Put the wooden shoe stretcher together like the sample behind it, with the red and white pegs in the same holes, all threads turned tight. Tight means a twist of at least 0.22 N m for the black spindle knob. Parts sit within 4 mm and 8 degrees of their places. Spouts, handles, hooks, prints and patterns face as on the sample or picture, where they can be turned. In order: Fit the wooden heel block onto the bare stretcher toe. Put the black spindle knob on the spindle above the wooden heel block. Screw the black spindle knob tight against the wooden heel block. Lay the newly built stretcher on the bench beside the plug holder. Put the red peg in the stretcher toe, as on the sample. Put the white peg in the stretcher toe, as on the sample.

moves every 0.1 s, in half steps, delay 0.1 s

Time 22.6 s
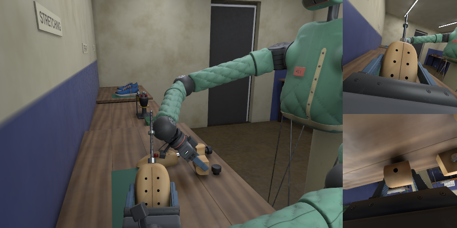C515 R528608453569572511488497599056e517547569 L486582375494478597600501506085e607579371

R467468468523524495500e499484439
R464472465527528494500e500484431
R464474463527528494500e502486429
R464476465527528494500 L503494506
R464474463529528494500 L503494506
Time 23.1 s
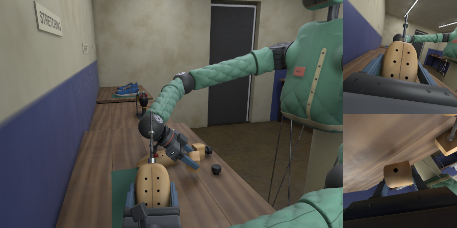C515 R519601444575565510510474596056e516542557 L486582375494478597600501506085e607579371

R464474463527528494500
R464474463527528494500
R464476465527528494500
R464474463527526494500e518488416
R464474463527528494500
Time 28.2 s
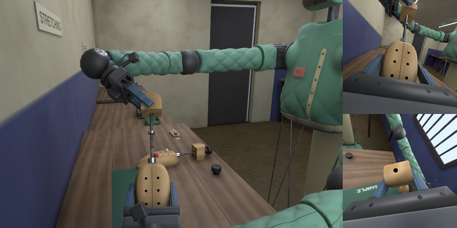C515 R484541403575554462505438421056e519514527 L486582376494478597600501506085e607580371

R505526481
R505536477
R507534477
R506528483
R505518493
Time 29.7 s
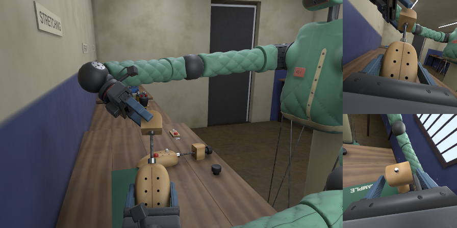C515 R483548399575555463505439421086e522517521 L485582376494478597600501506085e607579371

R509450559501494510500
R531464562502492514500
R560484562503488520500
R584500562502484526500e480488572
R596510561502482530500e484480567
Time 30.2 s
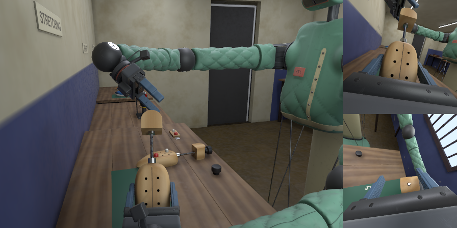C515 R494542414569566470521442421086e515510545 L486582376494478597600501506085e607579371

R598516562504480530472e491478562
R592530559504480530500e493486548 Le466484517
R583544557504480530500e496496541
R571558554504480530500e496500531
R563580555504480530500e498508527
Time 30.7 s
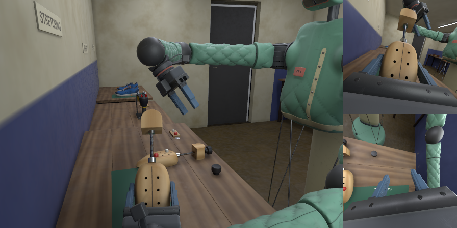C515 R517552429551584484550455426058e512504563 L486582376494478597600501506085e606579371

R552586553504482530500
R552590551505482532500
R550588549504482530500e499510510
R552592551504480530500 Le468480517
R550588549504480530500
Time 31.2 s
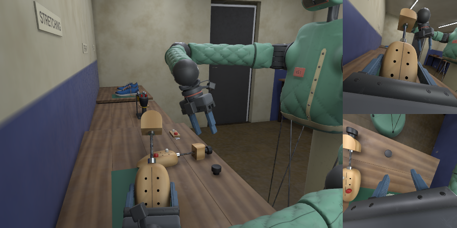C515 R530577442528596494571475435058e512504571 L486582376494478597600501506085e607580371

R548588550504482530500
R541590545504482528500
R532584536502482528500
R522570523501486522500e500520476
R512550514502492516500
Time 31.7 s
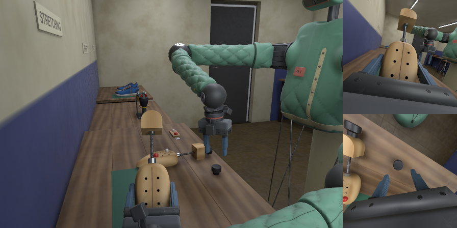C515 R539600452504600499585496447058e512507570 L486582376494478597600501506085e606579371

R505526505501496510500
R503510504
hold
hold
hold
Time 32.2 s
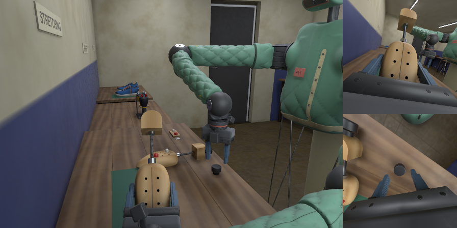C515 R540604452500600500586500448058e512508569 L486582376494478597600501506085e607580371

hold
R502502502
R502510502
R501524504
R501532504
R501538504
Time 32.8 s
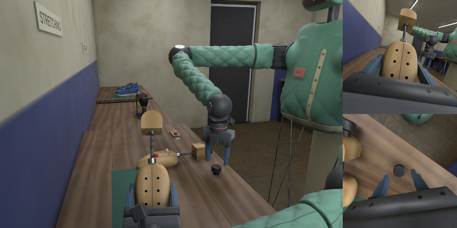C515 R540608452500600500586500448058e512511568 L486582376494478597600501506085e606580371

R503536504
R503526504e501520490
R502512502500498500460
R500504502500498500460
R503502504500500500460
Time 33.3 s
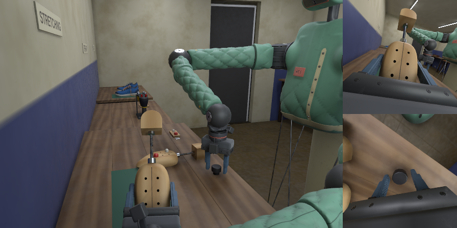C515 R540615452500600500586500449058e512514567 L486582376494478597600501506085e606579371

hold
R502496502498500500463
hold
R500498502500500500500
hold
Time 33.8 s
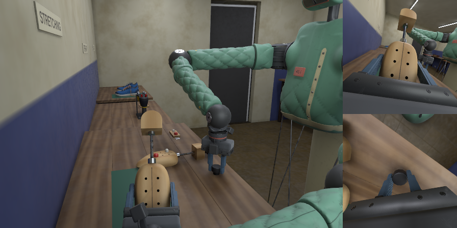C515 R540615452500600500586500449036e512514567 L486582376494478597600501506085e606579371

hold
R500488502
R498478498498496502500
R489462492497490505500
R478448485493482505500
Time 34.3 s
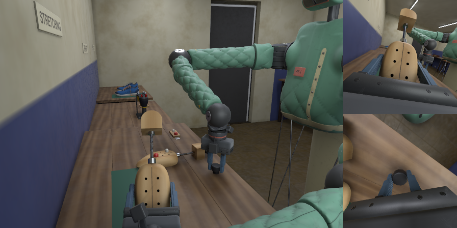C515 R539613452499600499587500451036e512512567 L485582376494478597600501506085e606579371

R466436477491474507500
R459436472490468512500e500470500
R455434466488466512500e501466496
R452432465486464512500
R452434465486464512500
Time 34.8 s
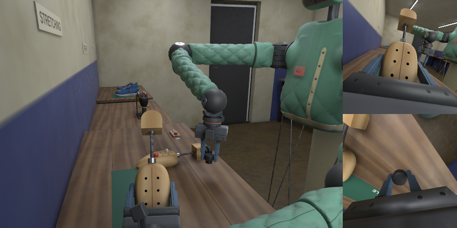C515 R529597444492599489597505475036e512503569 L486582376494478597600501506085e606579371

R452430465488464514500
R454432464488464514500
R457434466488464512500e500488502
R455432466486464512500e500492502
R455432466486464512500e500496502
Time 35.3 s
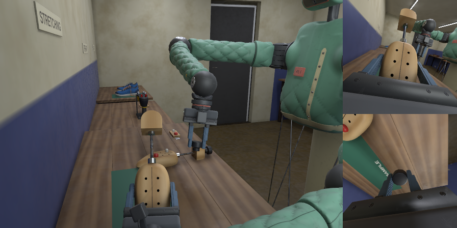C515 R516580434488596474599515507036e513496571 L485582376494478597600501506085e606578371

R455436468488464512500e500502500
R455432468488464512500e500504498
R453430470486464512500e500504498
R452430475486464512500e500506498
R451430481486464512500
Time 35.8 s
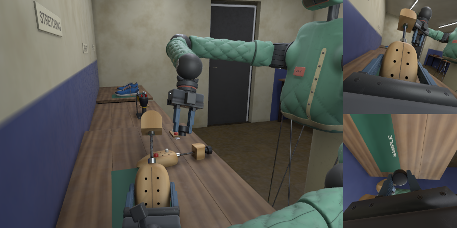C515 R503563425489591459589528536036e513494574 L485582376494478597600501506085e606579371

R453430483486464512500
R451430483488464514500
R453432481488464514500
R454432478486464512500e497522480
R460440476486464512500
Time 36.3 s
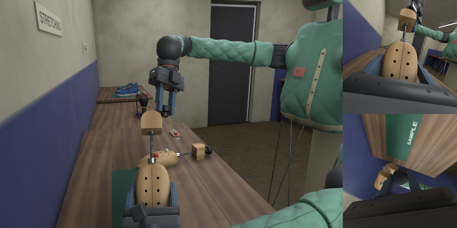C515 R490545419495584446569542559036e513496575 L486582376494478597600501506085e607579371

R471452466488466512500
R484468460489470510500
R494484460491478507500
R501498465493486505500
R505504479497492505500
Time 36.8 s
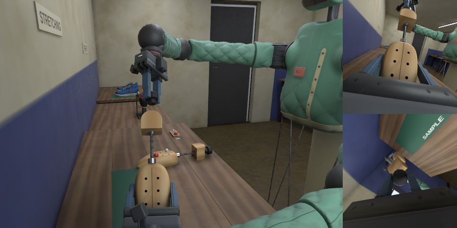C515 R484537410503579438548553570036e512501567 L485582376494478597600501506085e607579371

R503504490
R504504497
R504502499
R502500500
hold
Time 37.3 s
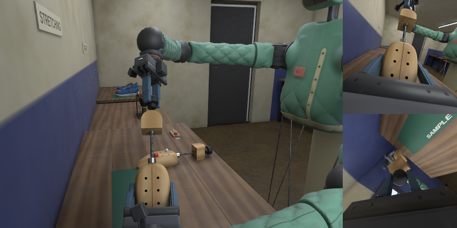C515 R484539407504578438545554571036e512503565 L486582376494478597600501506085e607579371

hold
hold
R502496502e502506484
R502498502
R502502498
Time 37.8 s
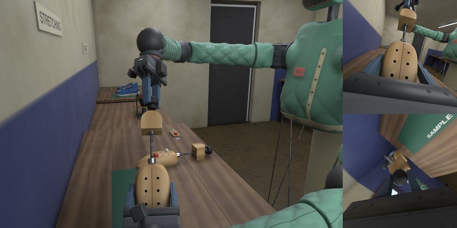C515 R484539406504578438545555571036e512502564 L486582376494478597600501506085e607579371

R502506498
R501506496
R500504498
R502502500
R502500502
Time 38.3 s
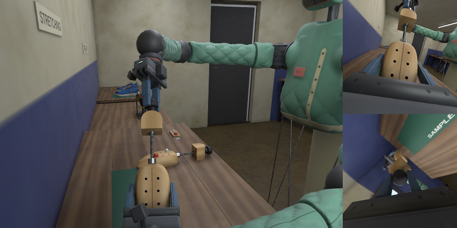C515 R484541405504578438545554571036e512503563 L485582376494478597600501506085e607579371

R502498502
hold
hold
R503498504502536471500
R503498504504570443500e501502480
R503496504504584433500
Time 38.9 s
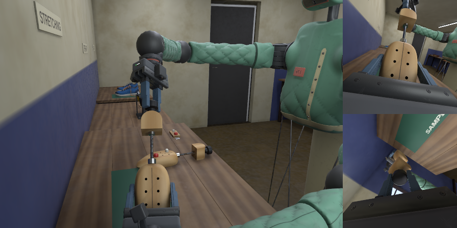C515 R484542404504578438572542556036e512502563 L486582376494478597600501506085e607579371

R502496502504584433500e503488481
R502498502504584433500
R502496502504586431500
R503496504504586431500e501494478
R503496504504586431500e503484481
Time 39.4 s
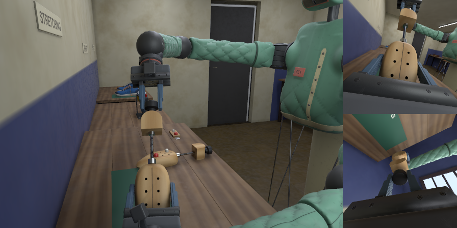C515 R484542404504578437597483485036e513496563 L486582375494478597600501506085e607579371

R503496504504586431500
R503498504504586431500e503492477
R502496502504586431500
R502496502504586431500e504482475
R503496504504586431500
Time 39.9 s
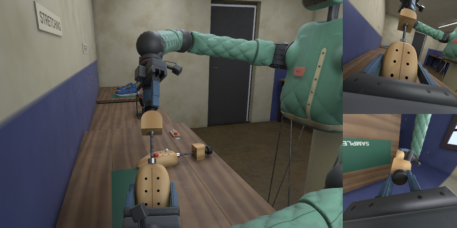C515 R484542404504578437533440427036e514487562 L486582375494478597600501506085e607579371

R503496504504586431500e506480475
R503496504504586431500
R502494502506586430500
R502496502504586431500e508478471
R503496504504586433500
